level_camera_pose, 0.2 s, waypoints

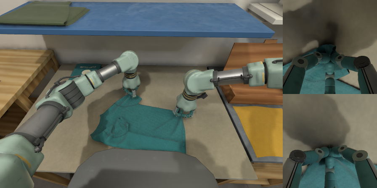R 202 577 366, 0 100 2, -19 2 -98, 2, tips 0 -10 144, 8 4 143, -7 4 143. L -52 570 497, 0 100 6, 67 -4 74, 1, tips 0 9 144, 7 -4 143, -7 -4 143. Base. Head 3 49. Camera 593, 0 75 66, 100 0 0
R551644341500600502481502402002t500500500i500500500m500500500 L487643374500600506567496574001t500500500i500500500m500500500 B500500500 E500500

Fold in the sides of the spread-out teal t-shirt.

R550643341501600505481505402014t500519488i477487482m524487481 L487639373500599512567491574016t500482488i476513481m524513482
